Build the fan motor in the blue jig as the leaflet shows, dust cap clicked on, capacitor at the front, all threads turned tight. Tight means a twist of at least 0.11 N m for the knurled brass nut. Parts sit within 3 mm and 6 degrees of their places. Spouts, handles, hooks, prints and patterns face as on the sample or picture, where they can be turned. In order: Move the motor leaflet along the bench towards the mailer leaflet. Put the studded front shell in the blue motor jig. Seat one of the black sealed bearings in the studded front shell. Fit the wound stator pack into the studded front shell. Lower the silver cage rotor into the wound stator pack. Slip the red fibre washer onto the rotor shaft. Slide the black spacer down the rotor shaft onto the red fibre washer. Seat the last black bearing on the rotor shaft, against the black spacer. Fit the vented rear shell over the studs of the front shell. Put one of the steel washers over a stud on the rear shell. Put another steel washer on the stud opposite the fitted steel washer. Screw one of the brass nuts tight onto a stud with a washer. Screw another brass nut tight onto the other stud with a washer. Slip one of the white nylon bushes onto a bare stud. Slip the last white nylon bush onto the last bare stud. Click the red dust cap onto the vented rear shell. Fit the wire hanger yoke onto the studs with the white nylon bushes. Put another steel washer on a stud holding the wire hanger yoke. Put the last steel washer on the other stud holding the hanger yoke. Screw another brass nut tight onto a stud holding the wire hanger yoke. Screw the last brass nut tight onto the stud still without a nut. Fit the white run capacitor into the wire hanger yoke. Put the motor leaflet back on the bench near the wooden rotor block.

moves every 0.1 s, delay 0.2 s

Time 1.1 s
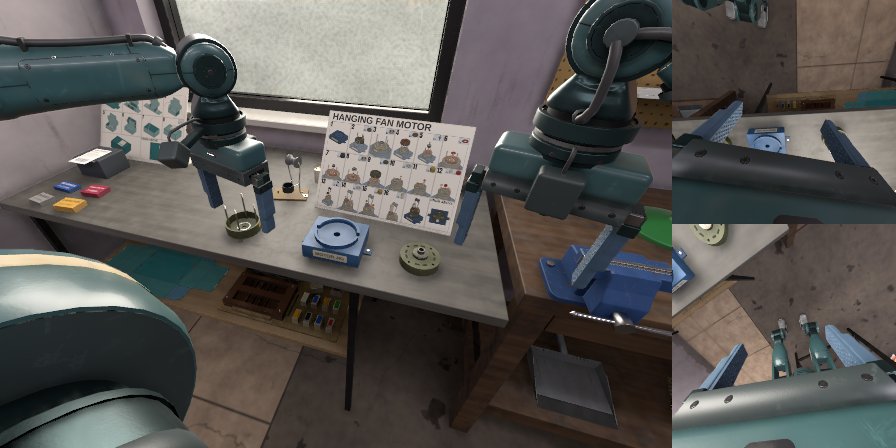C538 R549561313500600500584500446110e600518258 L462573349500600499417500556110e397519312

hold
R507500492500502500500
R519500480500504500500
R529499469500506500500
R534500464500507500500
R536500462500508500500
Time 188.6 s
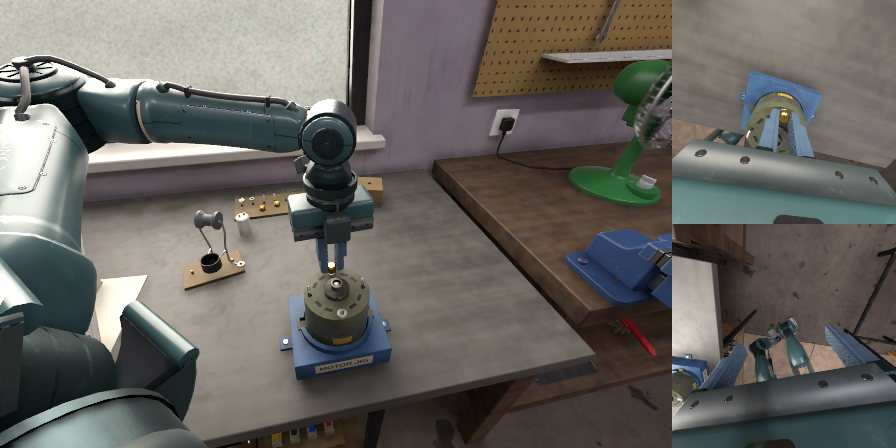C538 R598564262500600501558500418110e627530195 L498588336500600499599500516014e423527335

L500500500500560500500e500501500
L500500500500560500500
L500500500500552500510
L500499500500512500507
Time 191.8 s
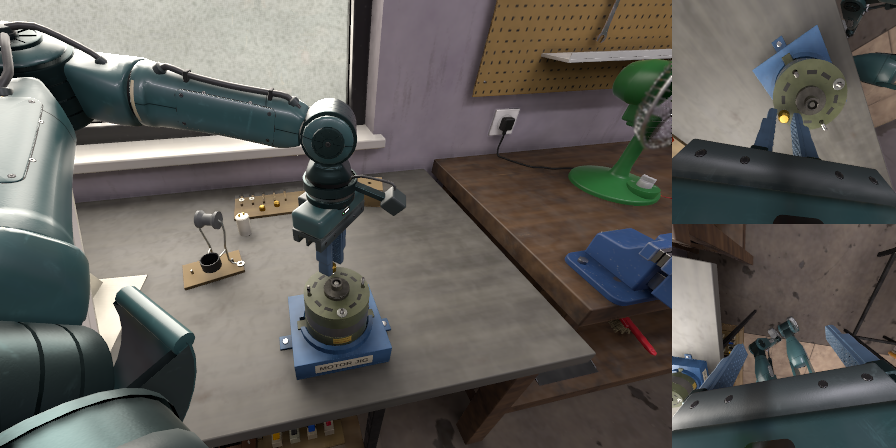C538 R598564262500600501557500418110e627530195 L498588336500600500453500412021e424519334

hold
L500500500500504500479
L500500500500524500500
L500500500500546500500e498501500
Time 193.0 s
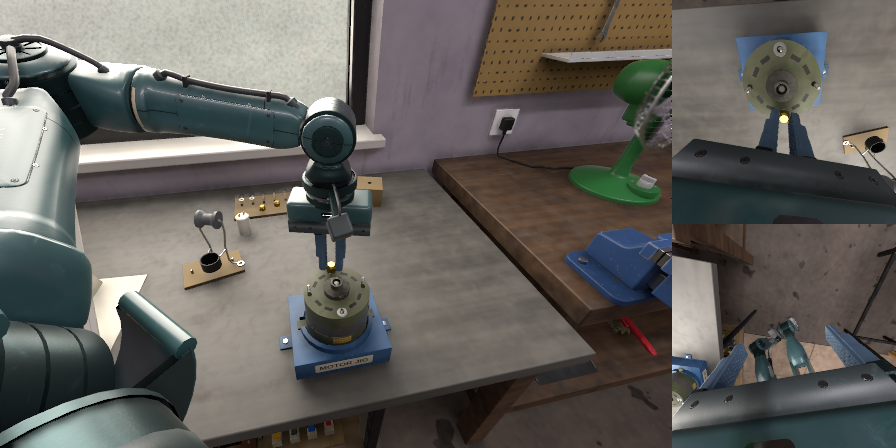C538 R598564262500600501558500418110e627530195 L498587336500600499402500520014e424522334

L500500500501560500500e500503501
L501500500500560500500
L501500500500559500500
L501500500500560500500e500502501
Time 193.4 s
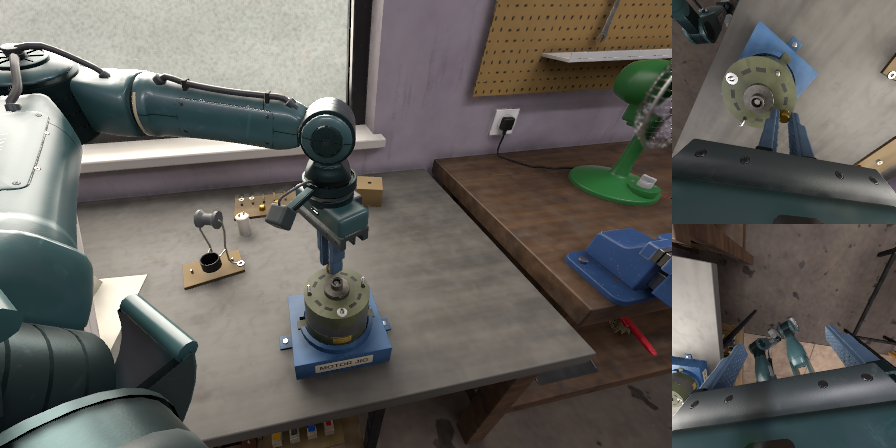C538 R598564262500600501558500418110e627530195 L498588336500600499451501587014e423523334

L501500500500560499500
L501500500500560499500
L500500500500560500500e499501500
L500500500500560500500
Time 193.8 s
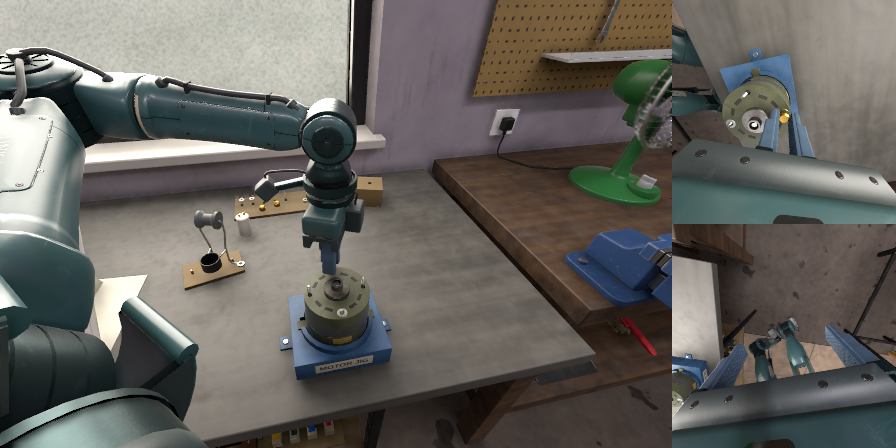C538 R598564262500600501558500418110e627530195 L498588336500600499533501594014e423525335

L500500500500560500500
L500500500500560500500
L500500500500559500500e499500500
L500500500500560500500
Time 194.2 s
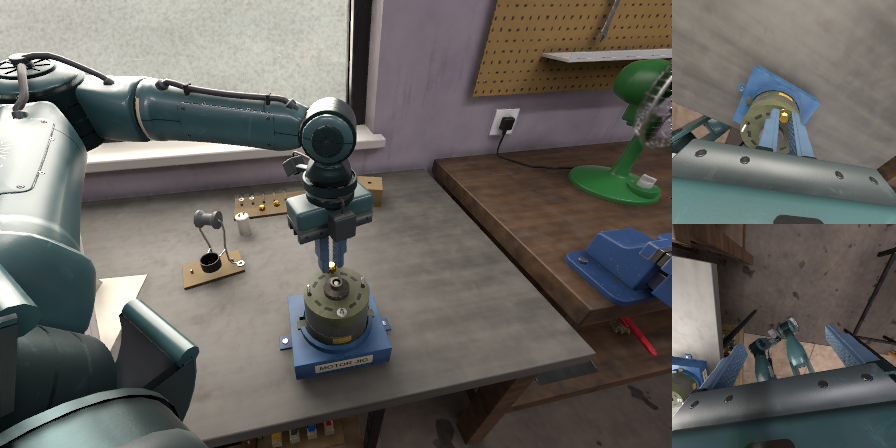C538 R598564262500600501558500418110e627530195 L498588336500600499593501536014e423526335

L500500500500560500500
L500500500500560500500
L500500500500560500500e498501500
L500500500500552500510
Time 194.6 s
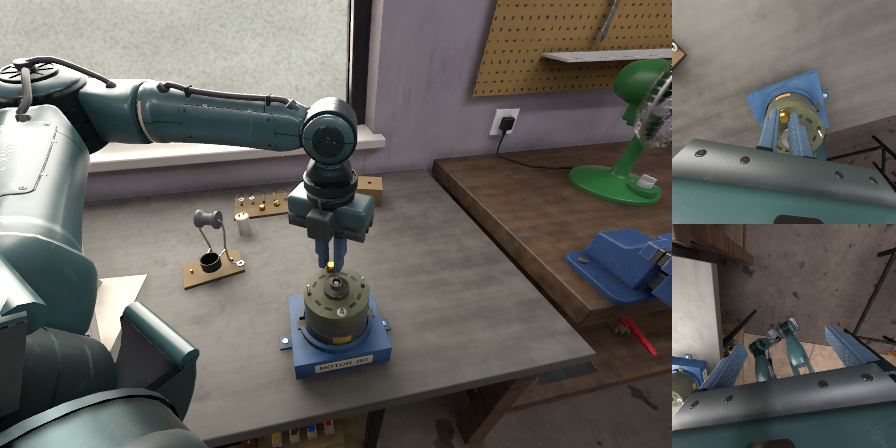C538 R598564262500600501558500418110e627530195 L498588336499600499588500453014e423527335

L500500500500513500507
L500500500500469500500
L500500500500445500500e498496499
L500500500500441500500
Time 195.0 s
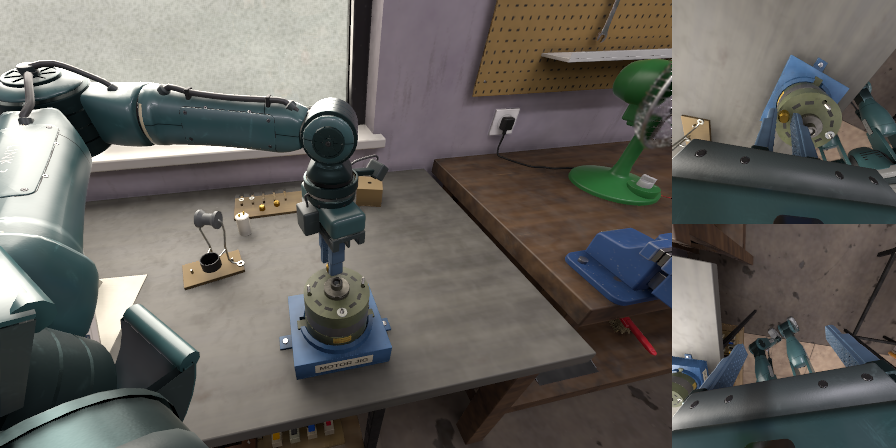C538 R598564262500600501558500418110e627530195 L498588336499600500547500412021e423528336

L500500500500440500500
L500500500500441500500e500498500
L500500500500440500500
L500500500500440500500e500495499
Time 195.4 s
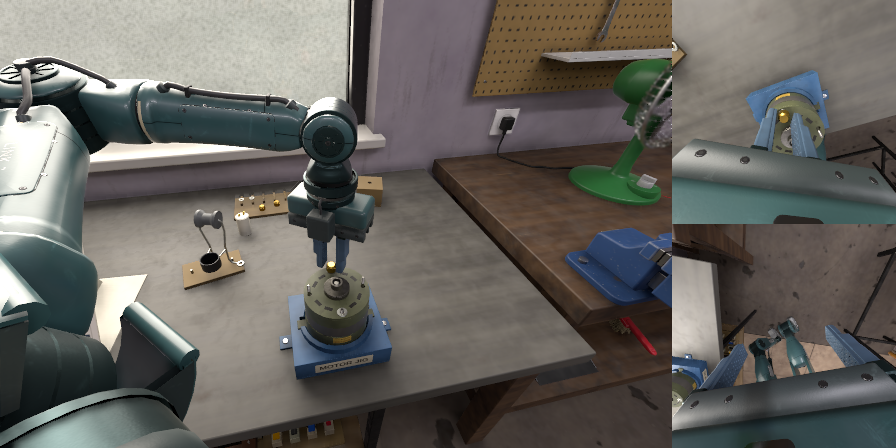C538 R598564262500600501558500418110e627530195 L498587336499600499596500473021e423527335

L500500500500440500500
L500500500500440500500
L500500499500440500500e500496499
L500500500500440500500
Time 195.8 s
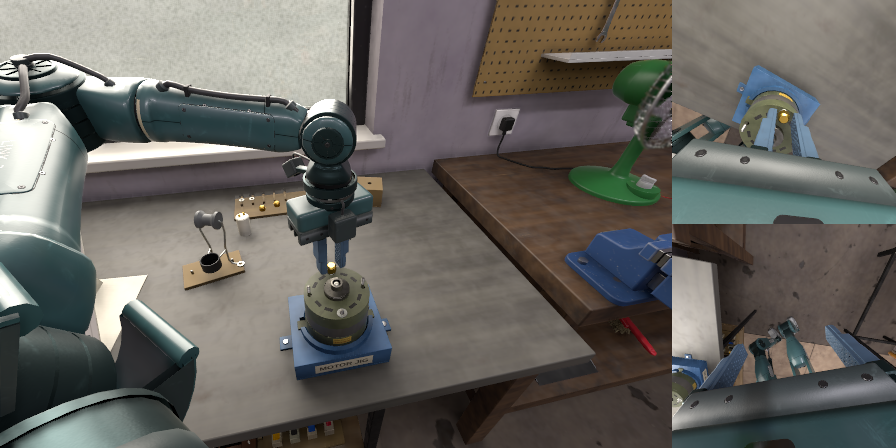C538 R598564262500600501558500418110e627530195 L498588336500600499583501556021e423526335

L500499500500440500500
L500500500500441500500e500496499
L500500500500441500500
L500500500500441500500
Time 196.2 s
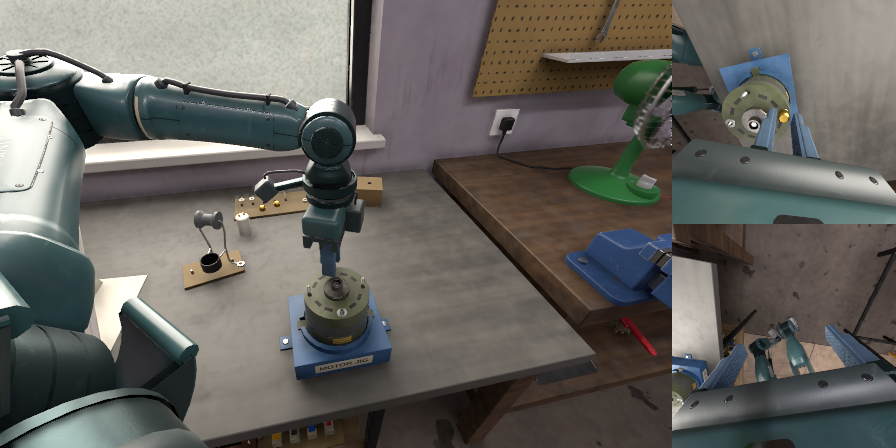C538 R598564262500600501558500418110e627530195 L498588336500600499512501599021e423525335

L500500500500440500500e500495499
L500500500500440500500
L500500500500440500500
L500500500500441499500e499495498
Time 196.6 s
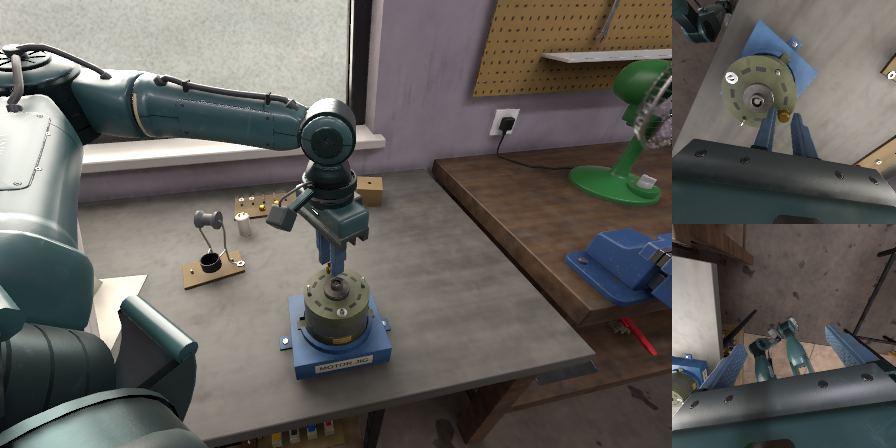C538 R598564262500600501558500418110e627530195 L498588336500600500433500574021e423523334

L500500501500441499500
L500500500500440500500
L500500500499440500500e501496499
L500500500500441500500
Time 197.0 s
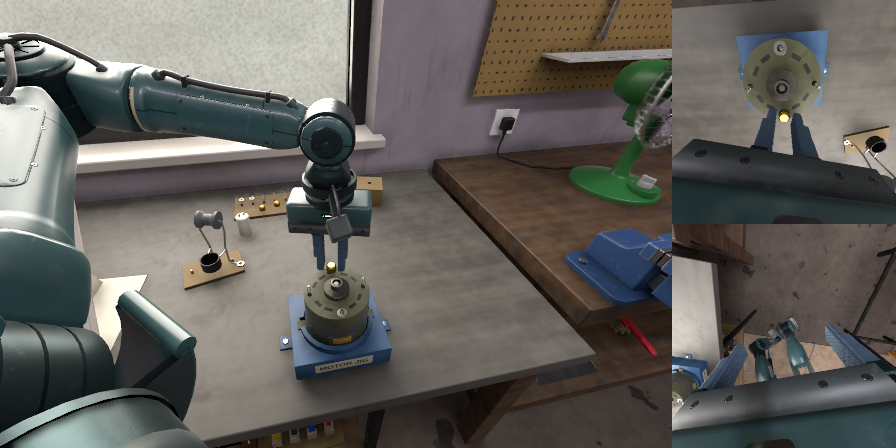C538 R598564262500600501558500418110e627530195 L498588336501600500400501498021e423521334

L500499500500440500500
L500500500500447500479e501495499
L500500500500487500500
L500500500500530500500
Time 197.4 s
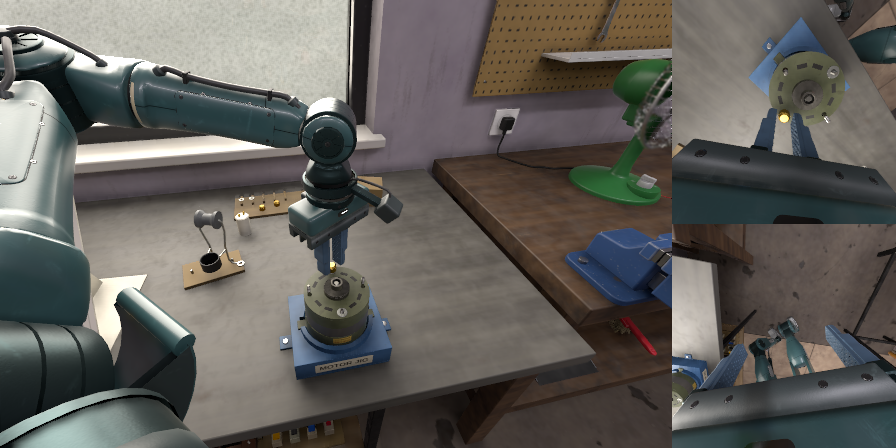C538 R598564262500600501558500418110e627530195 L498588336500600500437500423021e424520334

L500500500500553500500e498504501
L500500500500557500500
L500500500500558500500
L500500500500557500500e499503500
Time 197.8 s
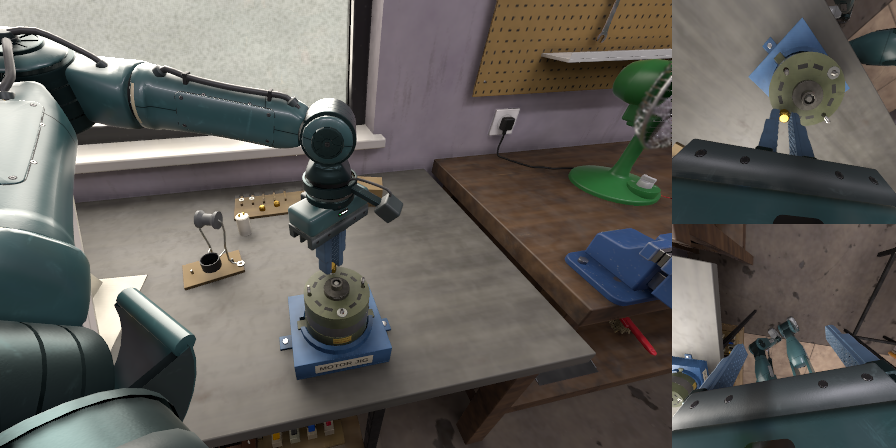C538 R598564262500600501558500418110e627530195 L498588336500600500423500436015e424520334

L500500500500558500500
L500500500500557500500
L500500500500558500500e499503501
L500500500500557500500
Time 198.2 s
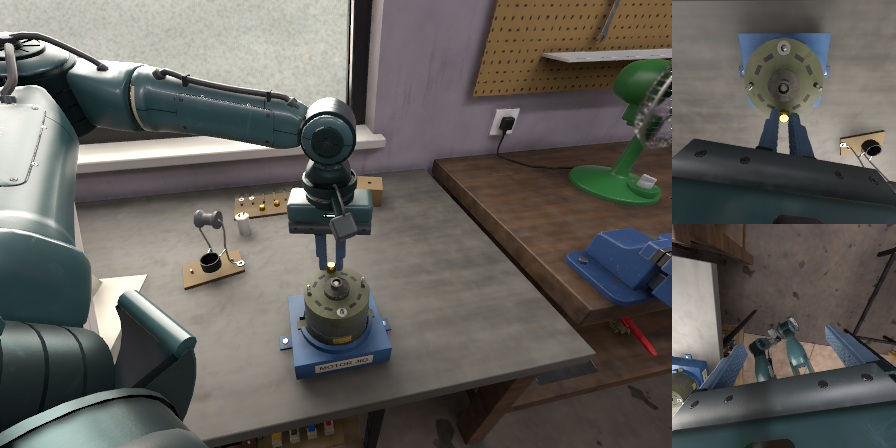C538 R598564262500600501558500418110e627530195 L498588336500600500401500514014e423521334

L500500500500558500500
L500500500500558500500e498502500
L500500500500558500500
L500500500500558500500
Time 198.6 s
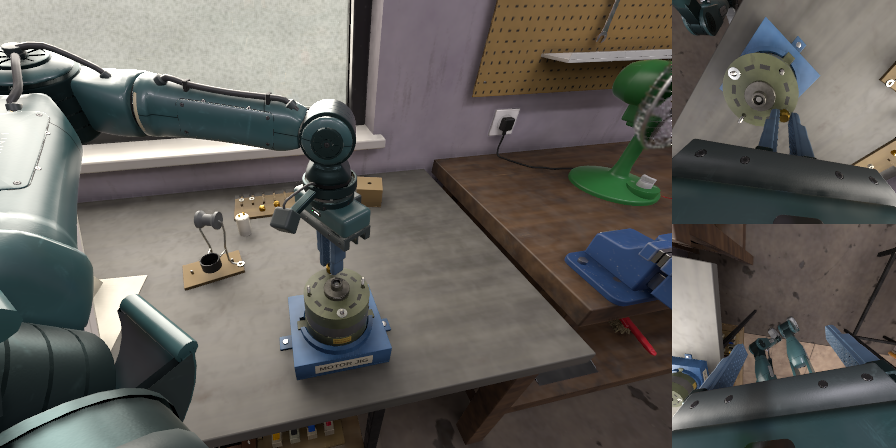C538 R598564262500600501558500418110e627530195 L498588336500600499444501583014e423524335

L500500500500557500500
L500500500500557500500e500502501
L500500500500558500500
L500500500500558500500
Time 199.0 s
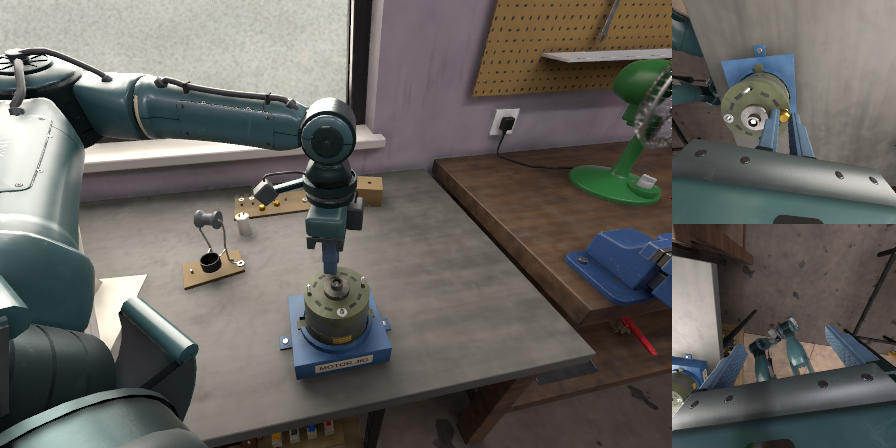C538 R598564262500600501558500418110e627530195 L498588336500600499523501597014e423525335

L500500500500557500500e499501500
L500500501500558500500
L500500501501558500500
L500500501501558500500
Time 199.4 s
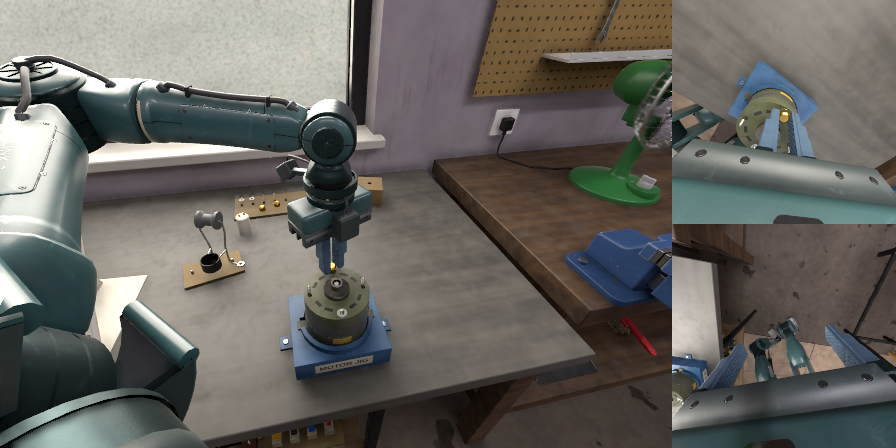C538 R598564262500600501558500418110e627530195 L498588336500600499587501549014e423526335

L500500500500558500500e498500500
L500500500500554500500
L500500499500536500500
hold
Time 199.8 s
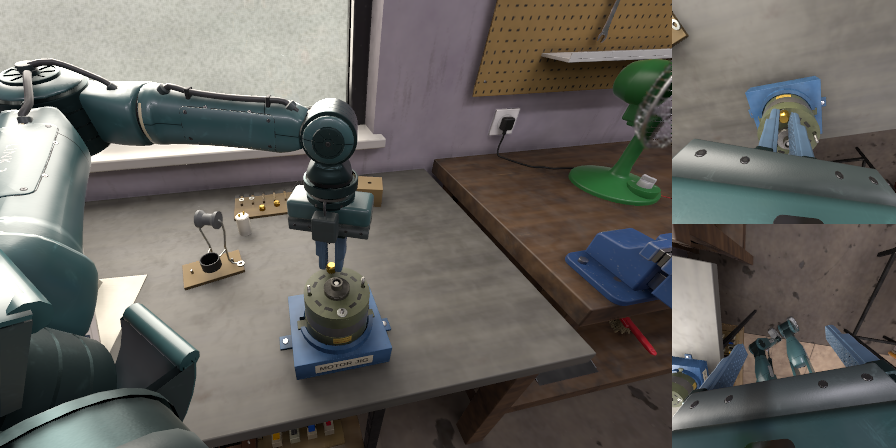C538 R598564262500600501558500418110e627530195 L498588336499600500595500470014e423527335

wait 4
L499500499
hold
hold
L499500499500510500500
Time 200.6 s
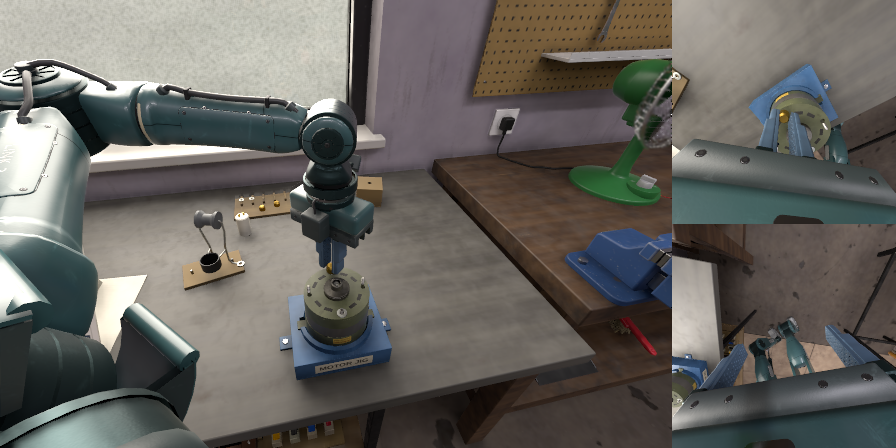C538 R598564262500600501558500418110e627530195 L498588336500600500581500442014e423527335

L499500499500518500500
L499500499499515500500
hold
hold
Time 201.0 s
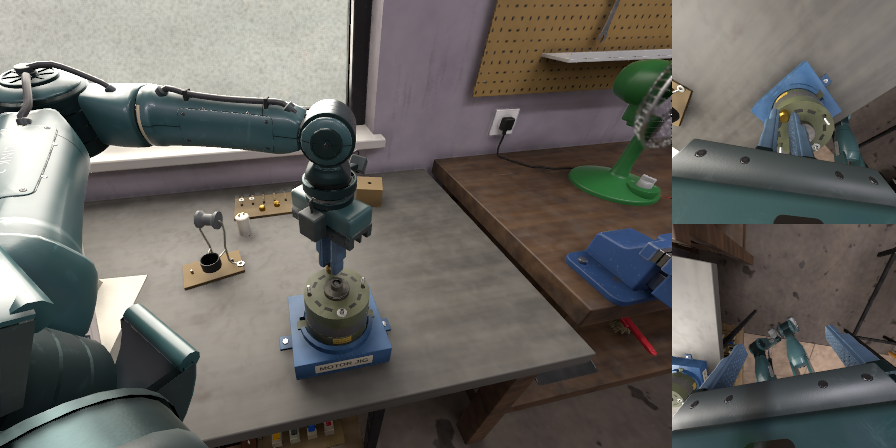C538 R598564262500600501558500418110e627530195 L498588336500600500571500430015e423528335

hold
L500500500500525500500
L500500500500545500500e501500500
L500500500500536500500
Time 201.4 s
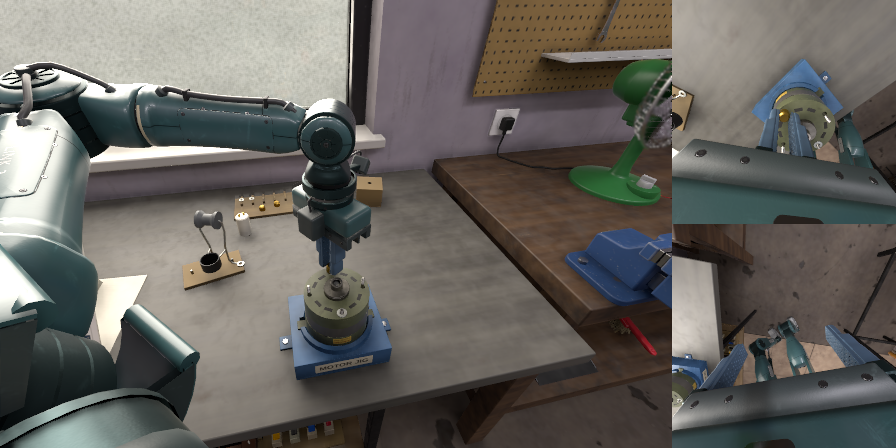C538 R598564262500600501558500418110e627530195 L498588335500600499568500427015e423528335

L501500500501515500500
hold
hold
L500500500500500500510
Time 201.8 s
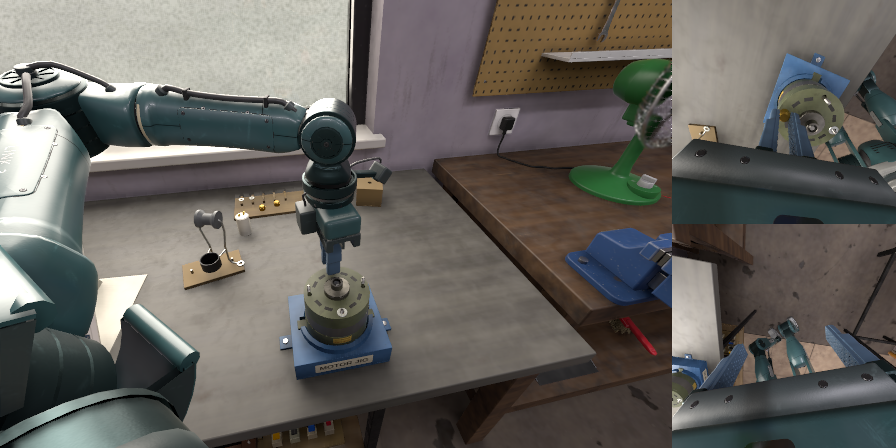C538 R598564262500600501558500418110e627530195 L498588336500600500532500405014e423528335

L500500500500500500507
hold
hold
L500498501500499500500
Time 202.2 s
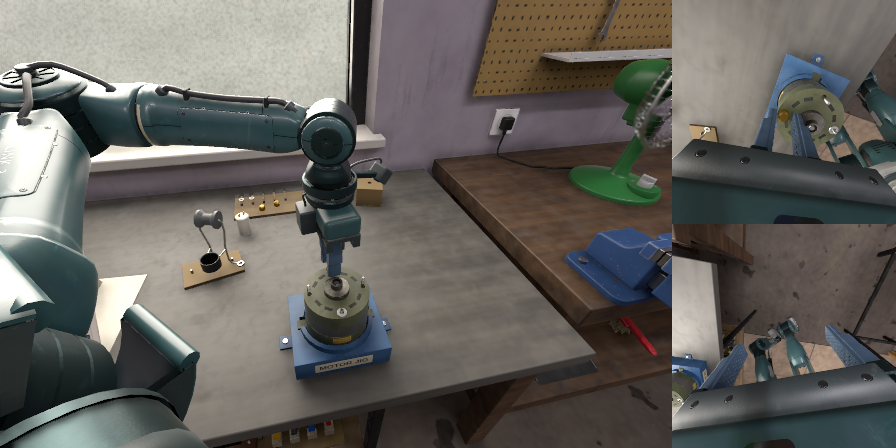C538 R598564262500600501558500418110e627530195 L498588336499600500532500405021e423528335

L500488505500498499500
L499479512500495499500
L497482527500489498500
L496494541501484498500
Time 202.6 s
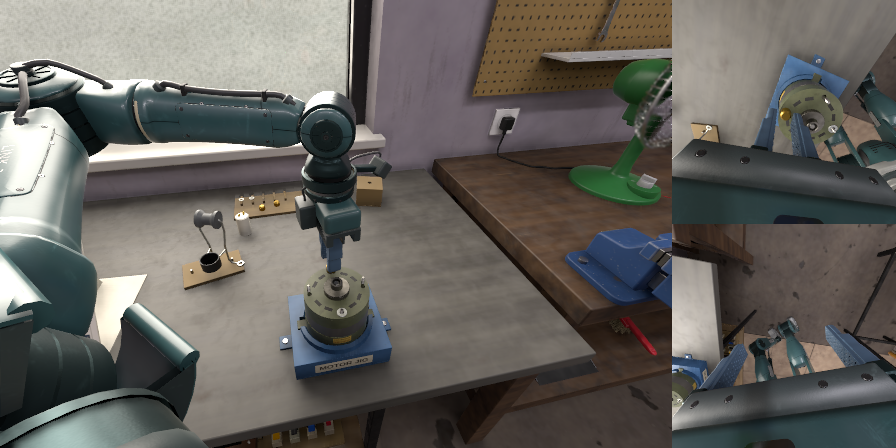C538 R598564262500600501558500418110e627530195 L498584337500600500534500406021e423527335

L493504548502482497500
L491509547502482497500e496504499
L489512546502481497500e496504499
L488514546503481498500e498504500
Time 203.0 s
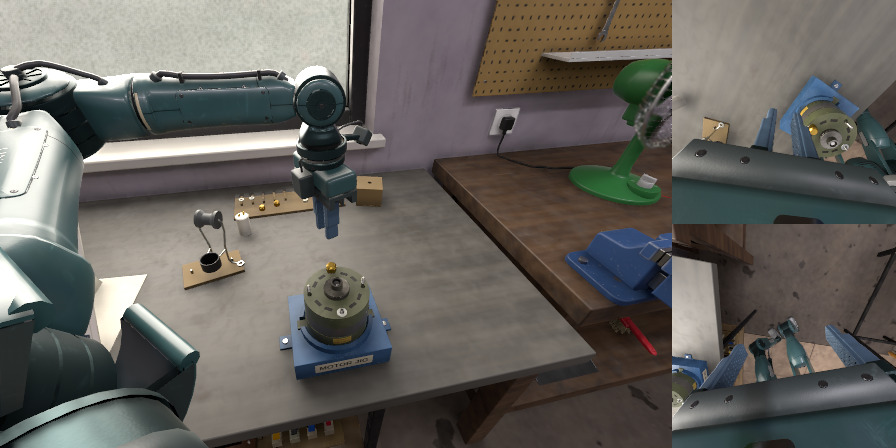C538 R598564262500600501558500418110e627530195 L495582354504600502554500416021e421528334

L487515546503481498500
L487514545503482497500
L485514543503482498500
L483514543503481498500
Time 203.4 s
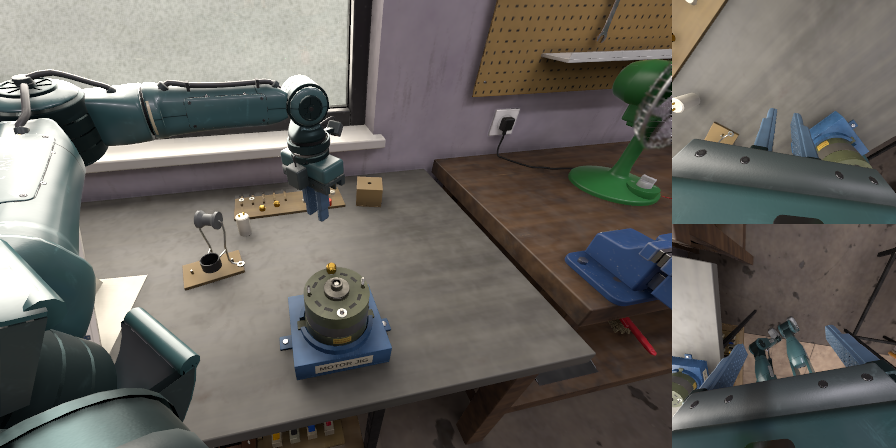C538 R598564262500600501558500418110e627530195 L490589373506600506575499434021e420530335

L482514543504481498500
L480514542504482498500
L477514541504482499500e507504504
L476514539504482499500e508502504
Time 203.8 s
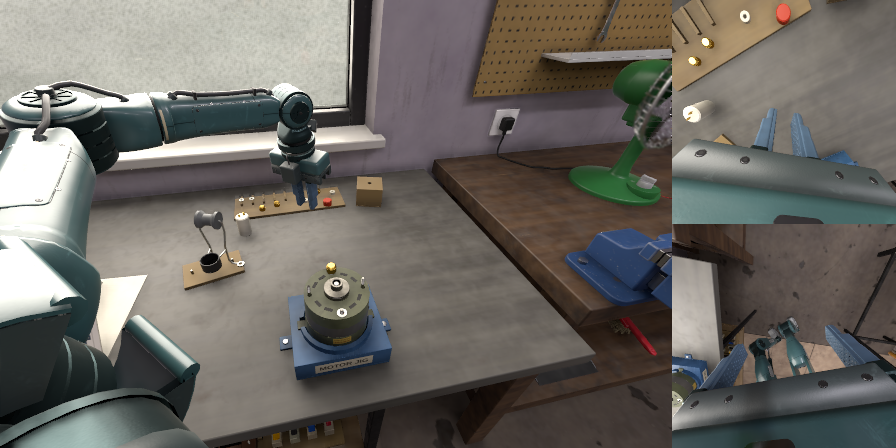C538 R598564262500600501558500418110e627530195 L483595391507599512590499457021e422533336

L473514539504481499500
L472514537503481499500
L470514538504481500500
L470515536504482500500
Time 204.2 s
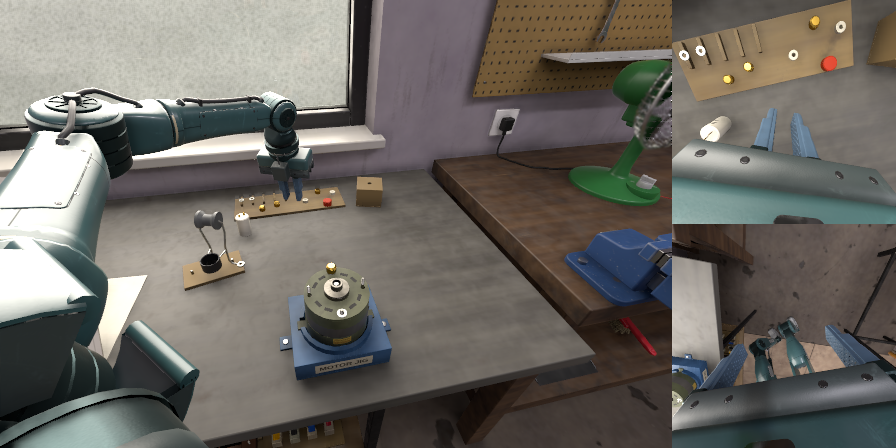C538 R598564262500600501558500418110e627530195 L472601407504598518598499482021e425535338

L474517530503485500500
L480519523503488500500
L489513513
L497504505501498500500
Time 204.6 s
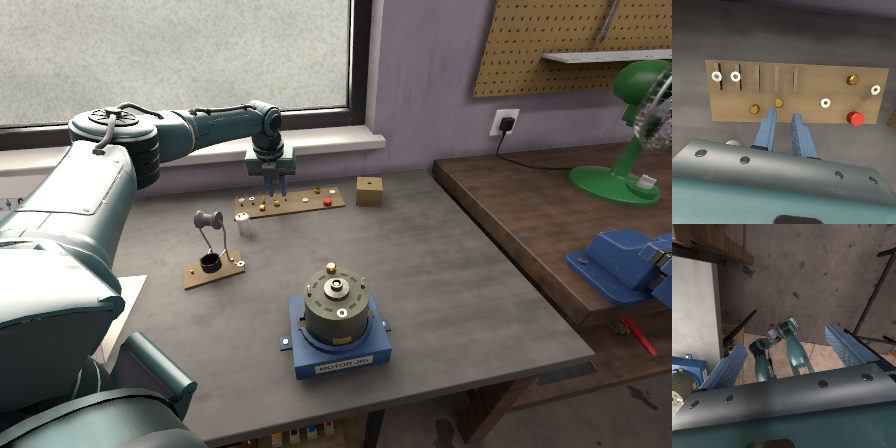C538 R598564262500600501558500418110e627530195 L461607421499597522600499506021e432540340

hold
hold
hold
hold
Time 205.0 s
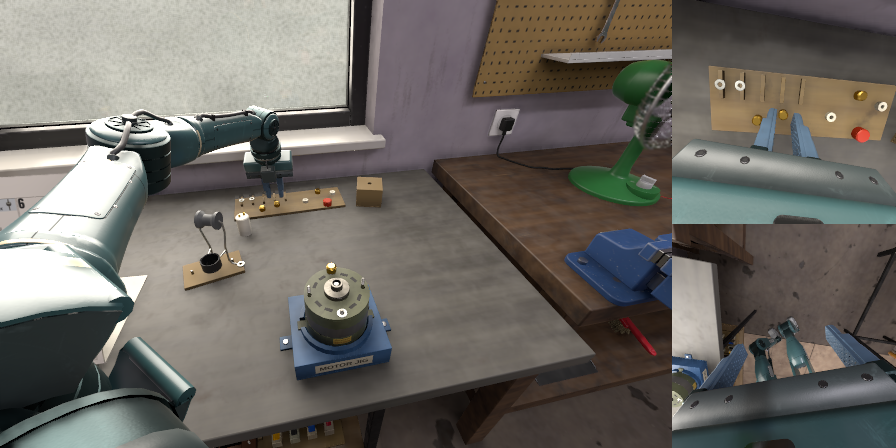C538 R598564262500600501558500418110e627530195 L459610423498597524599499510021e434543341

L500507500
L500514500
L501517500
L501513500
L500508500
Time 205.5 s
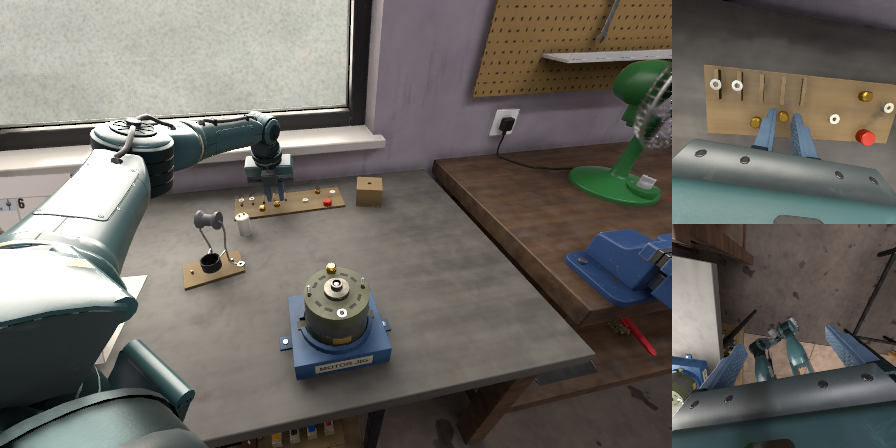C538 R598564262500600501558500418110e627530195 L459613423498597524600499510021e435544341

L499504500
L500501500
hold
L500500500500500500479
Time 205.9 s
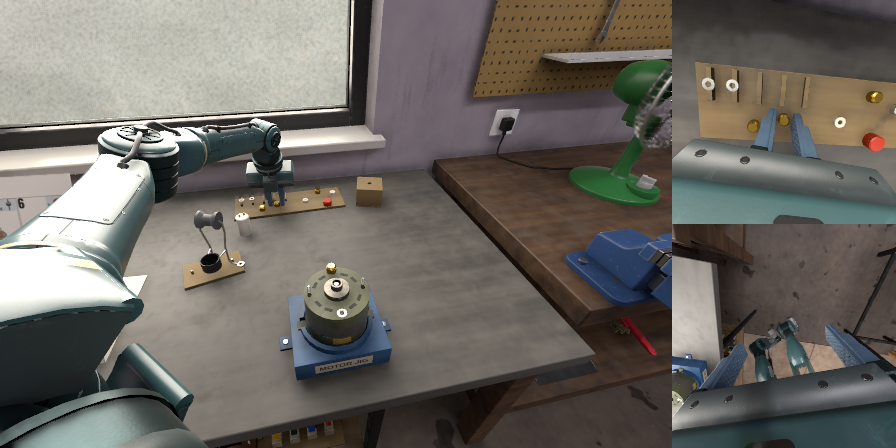C538 R598564262500600501558500418110e627530195 L459616424498597524600499510021e436546341

L500500500
hold
hold
hold
hold
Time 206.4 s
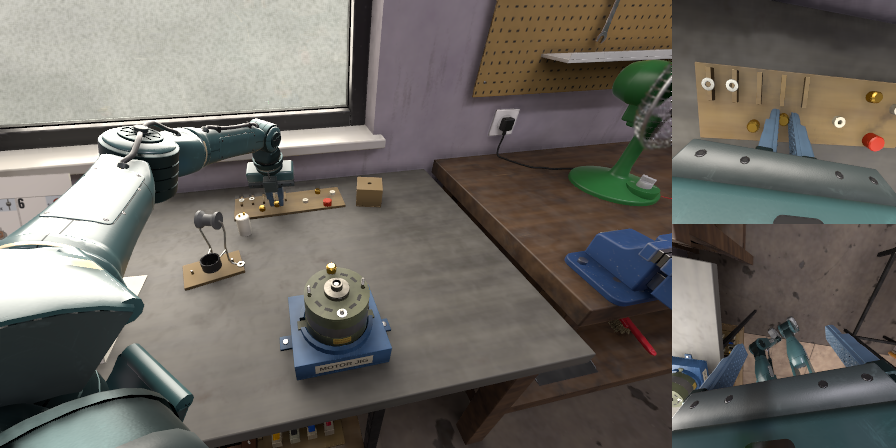C538 R598564262500600501558500418110e627530195 L459616424498597524600499510014e436546341

Re500500499 L503485495500499500500e494487499
L508471488500498500500
L517468476500496500500
L524475466499494500500
L529480460499493500500
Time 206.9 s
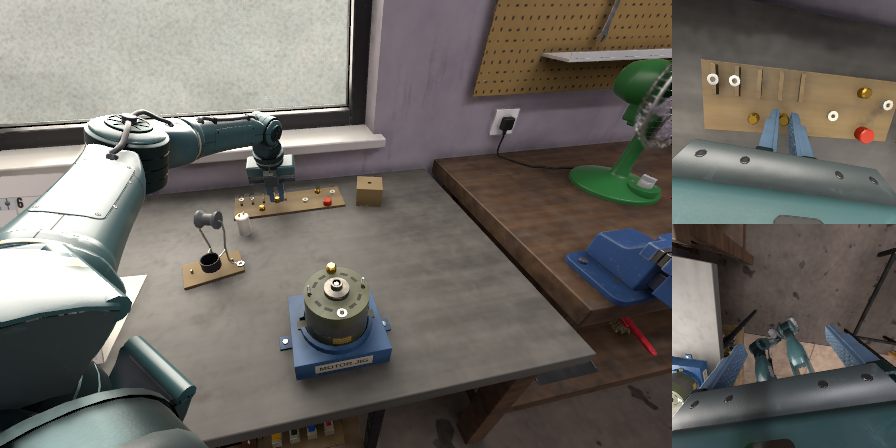C538 R598564262500600501557500418110e627529195 L461610421498597524599499511014e433541341

L529482457499492500500
L529483456500492500500e491487495
L528483456500492500500
L526483454499492500500
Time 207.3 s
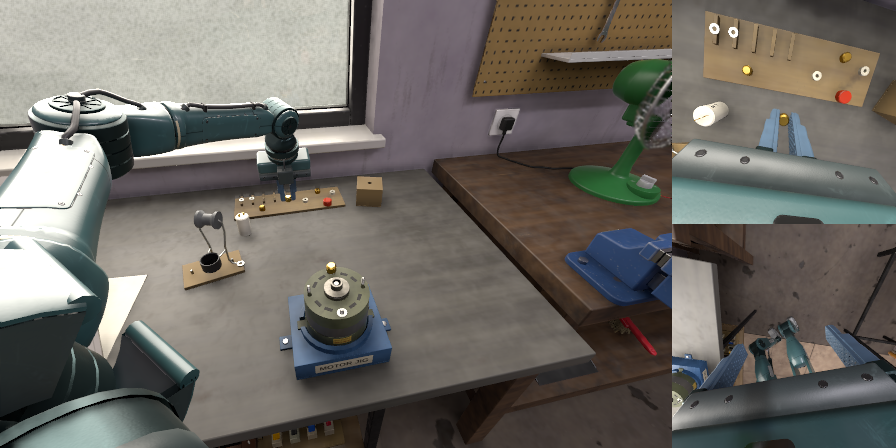C538 R598564262500600501558500418110e627529195 L472601406496597523598500521014e425535337

L524484454499492500500
L523483454499492500500
L523483454499492500500e504489500
L522483453499492500500e508487501
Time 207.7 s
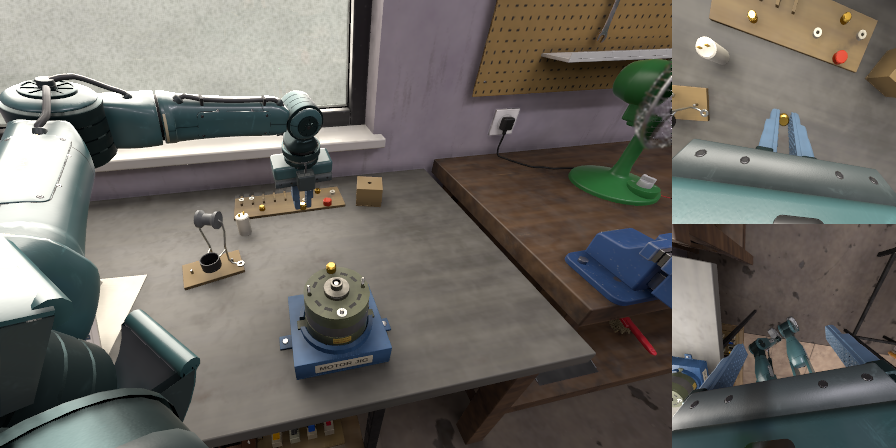C538 R598564262500600501558500418110e627529195 L482594387493597523595500532014e423531336

L520484452499492500500
L518484451499493500500
L517484451499493500500
L515486450499492500500
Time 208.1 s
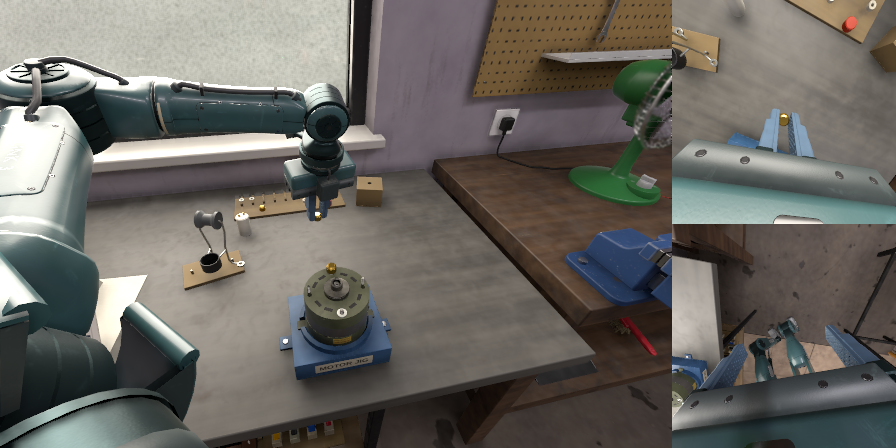C538 R598564262500600501558500418110e627529195 L491587367490597522591500542014e425526336

L514488448499492500500e516486502
L511492446499492500500e518484501
L510495446500491500500
L509498446500491500500
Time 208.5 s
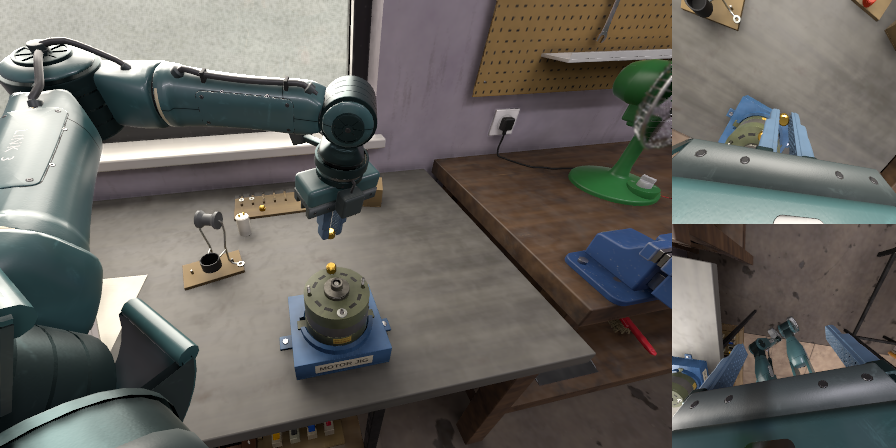C538 R598564262500600501558500418110e627529195 L498581346488597520585500552014e429522337

L508500447499492500500
L507505455499494500500
L506509465499495500500
L503508480
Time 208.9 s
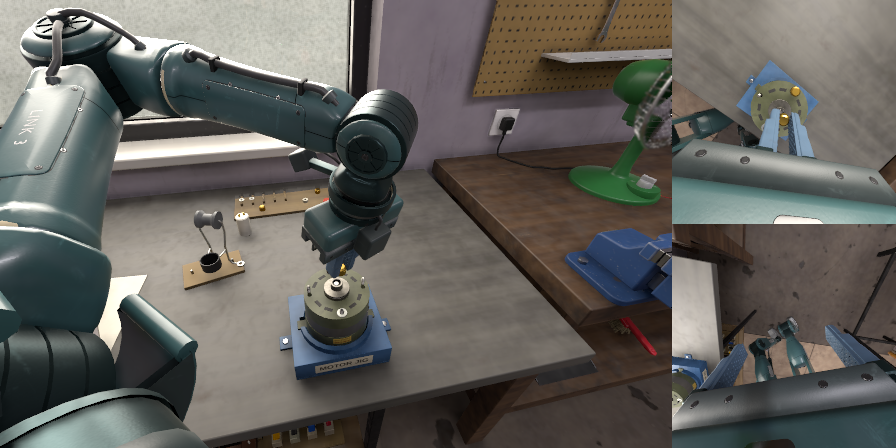C538 R598564262500600501558500418110e627529195 L501579324485597519579500562014e439516338

hold
hold
hold
hold
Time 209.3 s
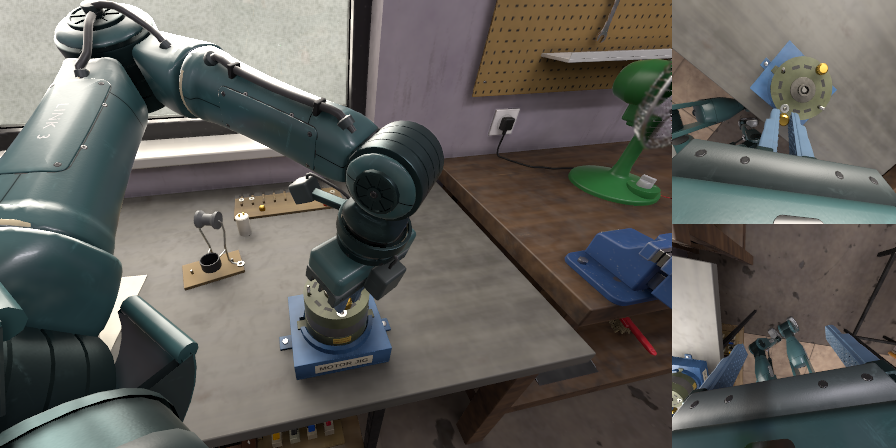C538 R598564262500600501558500418110e627529195 L502582314484597518576500565014e445515338

hold
L501500500
hold
L501500501
hold
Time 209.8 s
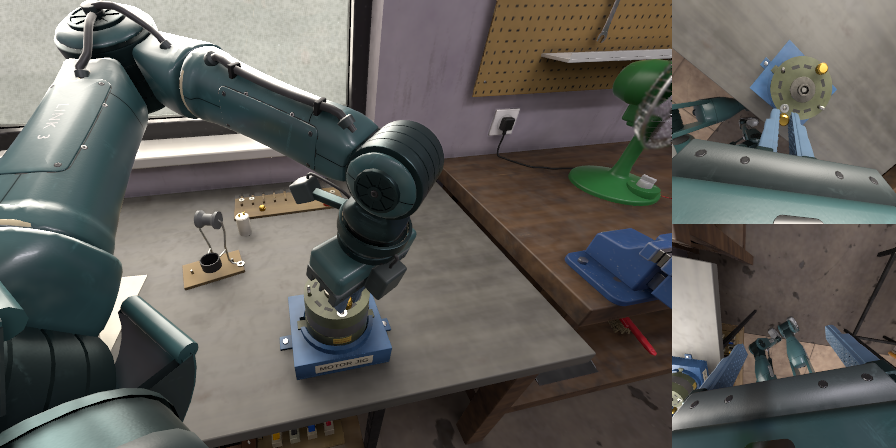C538 R598564262500600501558500418110e627529195 L502582314484597518576501565014e446515338

L500500500
L500500500500499500500
L498503501
L495509505
L495512505
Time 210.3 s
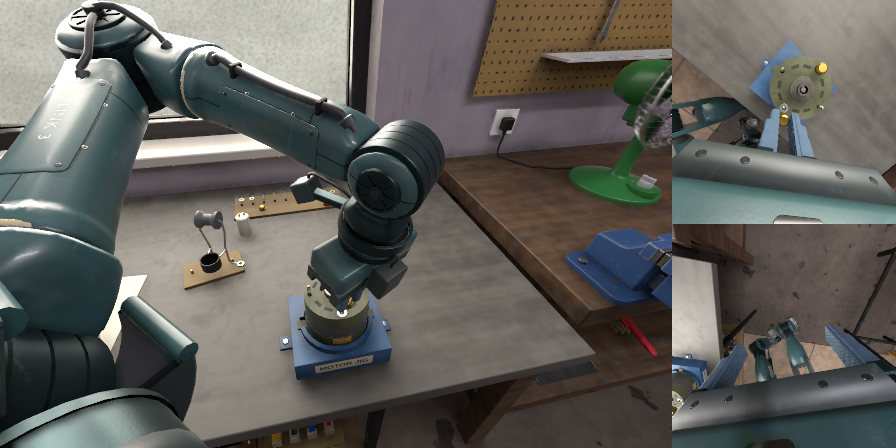C538 R598564262500600501558500418110e627529195 L503582315484597518575500566014e446515338

L497511503
L499508501e501501500
L500507500
L500505500
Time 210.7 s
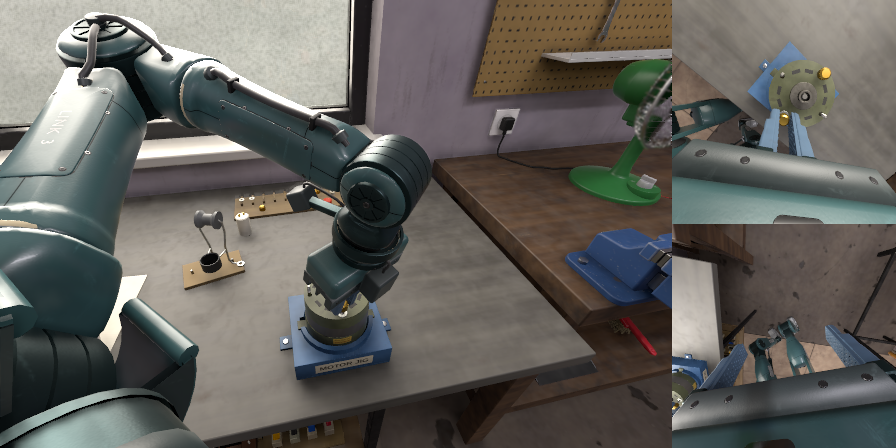C538 R598564262500600501558500418110e627529195 L501586316484597518575501566014e444518339

hold
hold
L500501500500515500500
L501501501500529500500
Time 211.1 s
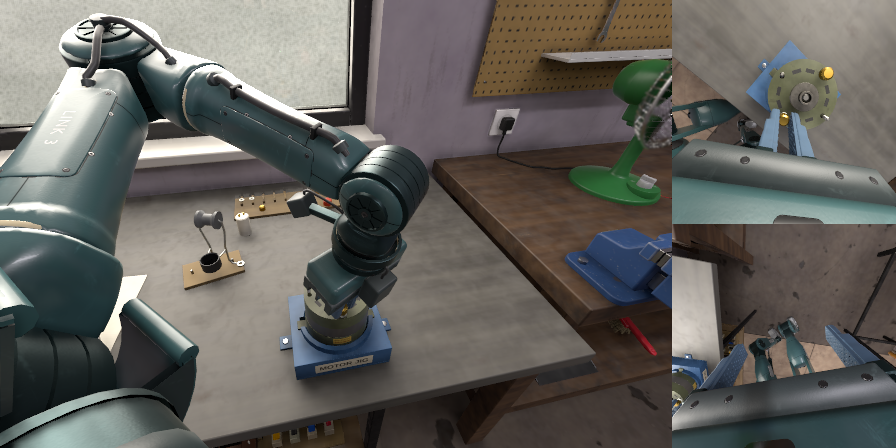C538 R598564262500600501558500418110e627529195 L501588316484597518575500566014e444518339

L501501501500536500500
L501500500499531500510
L500500500498499499507e496499499
L499500500497464499500e506496500
